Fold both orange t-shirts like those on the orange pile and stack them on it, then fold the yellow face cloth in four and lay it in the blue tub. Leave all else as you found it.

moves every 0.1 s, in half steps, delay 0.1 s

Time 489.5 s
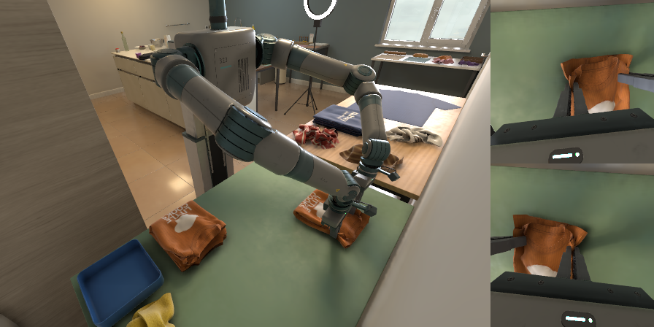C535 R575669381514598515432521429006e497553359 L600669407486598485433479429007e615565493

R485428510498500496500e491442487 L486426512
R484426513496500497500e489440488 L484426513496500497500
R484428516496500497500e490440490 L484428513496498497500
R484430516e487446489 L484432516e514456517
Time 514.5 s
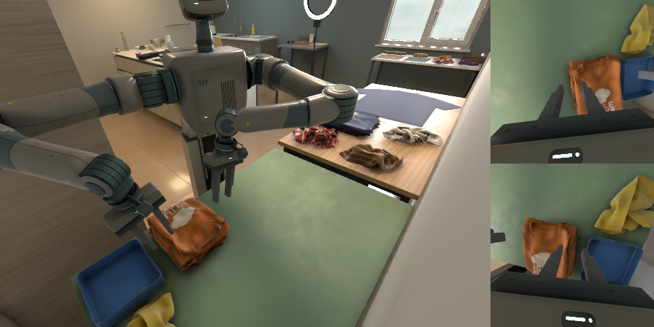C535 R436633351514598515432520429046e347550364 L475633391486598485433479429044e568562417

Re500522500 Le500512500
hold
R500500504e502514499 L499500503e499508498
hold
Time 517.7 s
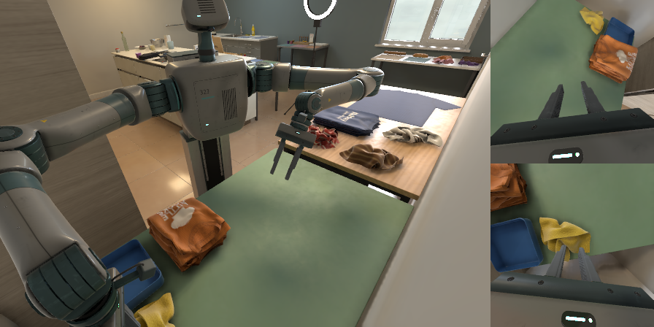C535 R438640292499600505545505411031e379556347 L527622406461581456408469525044e620565488

R497532454496468502500 L565498514470530496500
R497536458498474501500 L565498514468528495500
R498542463500478500500 L563500515466526496500
R499548464501480502500 L563498515465526494500
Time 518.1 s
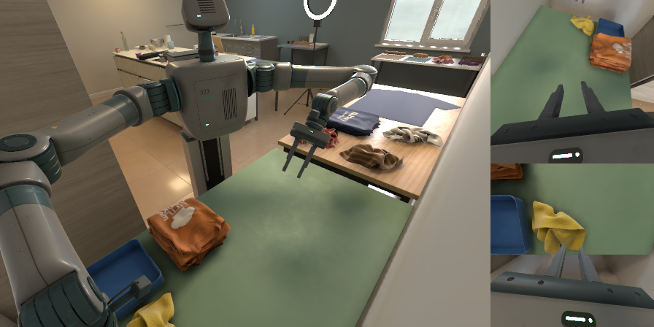C535 R438645283497600504561505421031e386560345 L537622408454574451414476545044e623567507

R498552467501480502500 L561498515465524494500
R499556469501480502500 L561498515465524494500
R499558473501482502500 L560498513466524496500
R497554479501484502500 L554498511470522496500
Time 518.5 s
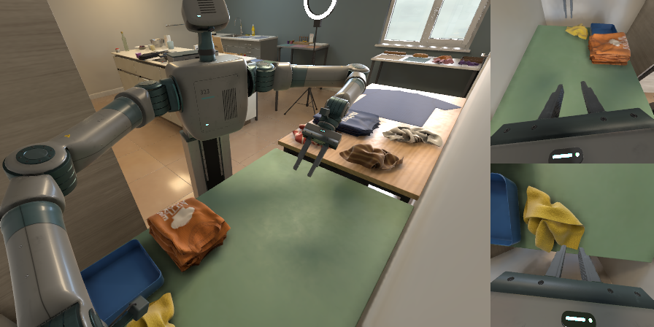C535 R438653278496600505570506429031e394566343 L547622411449565444421488560044e622569523

R498544485500486500500 L543498508475518496500
R498528492 L528498505482512496500
hold
hold
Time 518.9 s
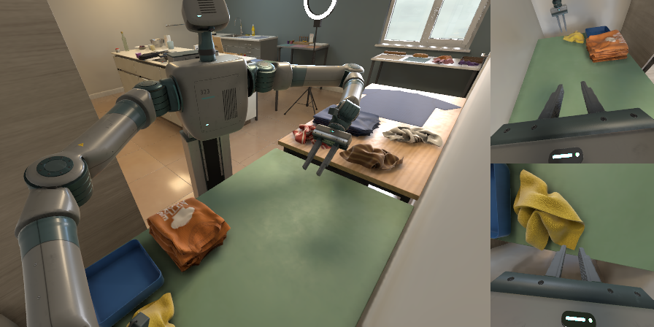C535 R438661275495600506575507435031e400572343 L555622412444558441427499569044e621571531

hold
L498498501
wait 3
R496496502 L496498500
hold
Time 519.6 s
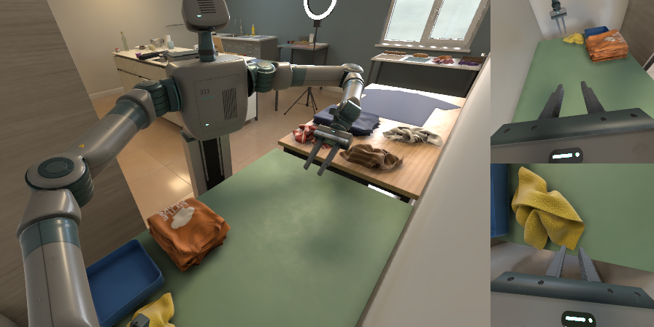C535 R438662274496600505576507435031e400572343 L556622412443557441428501569044e620571532

hold
R498498501
hold
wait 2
R499502503500506500500
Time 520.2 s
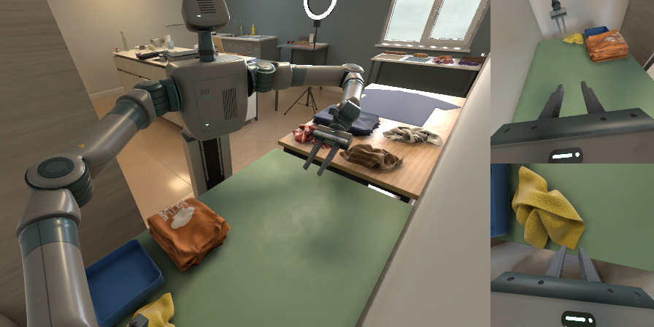C535 R438662274496600505576507435031e400572343 L555622412443557441428501569044e621571532

R502506504498512501500e516502496
R502512504499522503500
R503516505499528503500
R503522505501532502500
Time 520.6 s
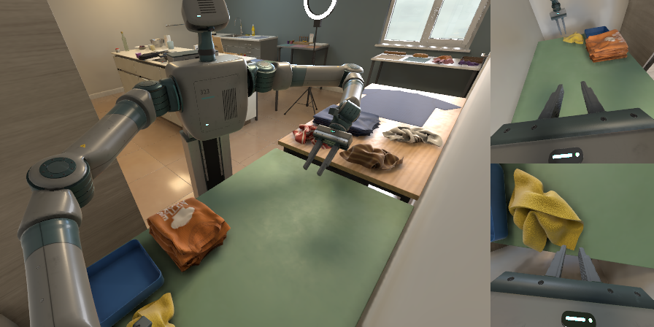C535 R438663274495600505571507430031e400572343 L555622412443557441428501569044e621571532

R502526504500532500500
R501528502
R499530503498512501500
R499526503
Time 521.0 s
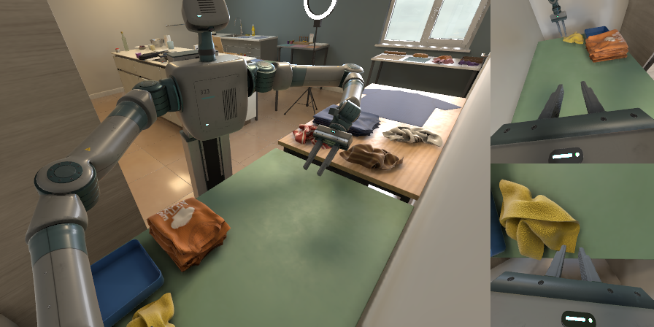C535 R438668275496600506559507420031e402575343 L555622412443557441428501569044e621571532

R499522503
R499514503
hold
hold
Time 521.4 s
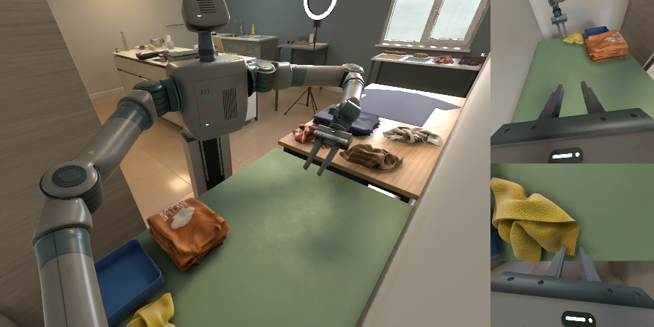C535 R438671275495600506558507419031e404577343 L555622412443557441428501569044e621571532

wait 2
R499504503
R496510502
R497514504
R497512504
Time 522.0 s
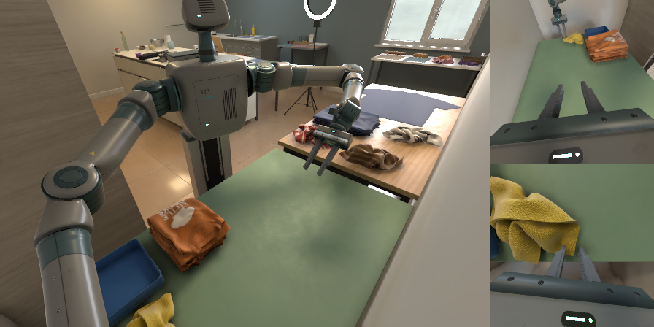C535 R438673275495600506558507419031e404578343 L555622412443557441428501569044e621571532

R499510503
R499508503
hold
R497506504500500500496
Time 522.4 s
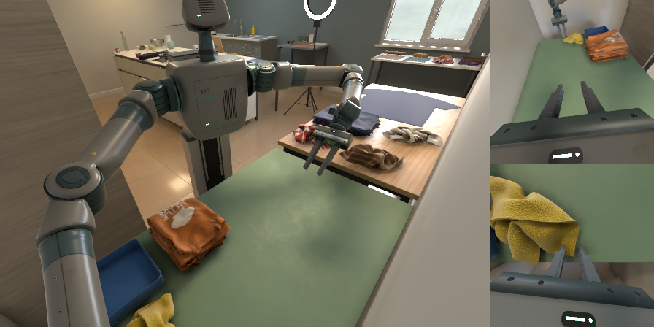C535 R438673275495600505558507419031e405578343 L555622412443557441428501569044e621571532

hold
R496506505500500500494
R494504506
R495506507499500498495
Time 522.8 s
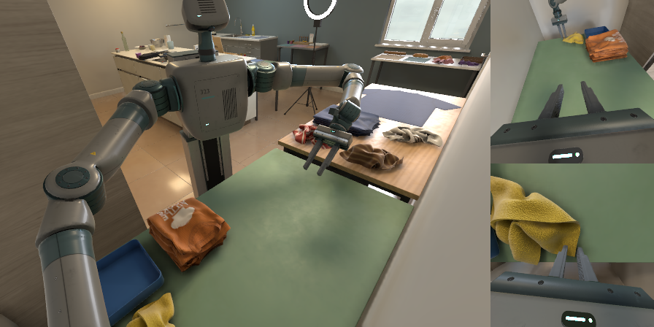C535 R438673275495600506558508419023e404578343 L555622412443557441428501569044e621571532

R495504507
R495506507499502498494
R493504508
R493506508500500500492
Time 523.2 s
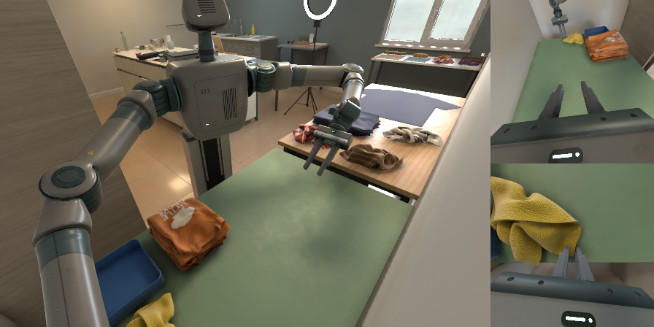C535 R438673275496600505558507419016e403578343 L555622412443557441428501569044e621571532

R493506508500500500492
R493506508500500500495
R493506508500500500495
R494506506501500502495
